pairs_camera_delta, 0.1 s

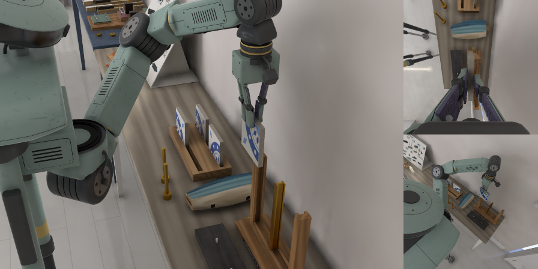R 111 -41 1115, 2 83 55, 95 -18 24, 11. Base. Camera 916, 0 -84 -54

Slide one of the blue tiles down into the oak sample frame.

position x=+30 y=+20 z=-19 rotation rx=-0.3 ry=-0.7 rz=+1.1 grip=-11 | base forward=+0 left=+0 turn_left=+0.0
